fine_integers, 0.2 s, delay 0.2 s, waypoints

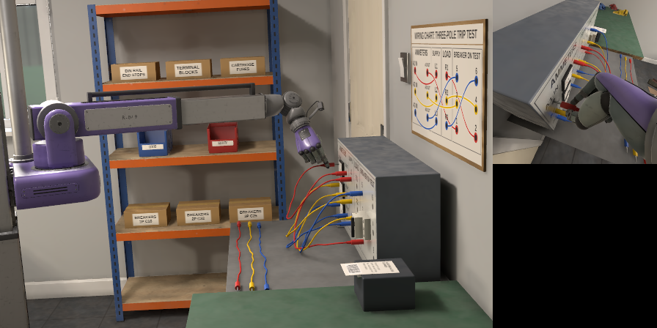R 858 -81 995, 48 -3 -88, -36 -92 -17, 0, tips 16 36 122, 17 59 122, 7 33 73, -8 30 66, -17 31 59. Base. Camera -71 -1974 1391, 32 93 -18, 94 -34 -5
85846,-8080,99534,-29076,6096,-7543,0,1561,3578,12194,1652,5921,12174,726,3282,7305,-781,2972,6553,-1743,3076,5861,0,0,0

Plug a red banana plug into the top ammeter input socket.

86233,-8259,99509,-29050,6106,-7577,0,1651,4309,11951,1718,5312,12018,728,3285,7267,-800,2931,6382,-1663,3084,5958,-20,25,0
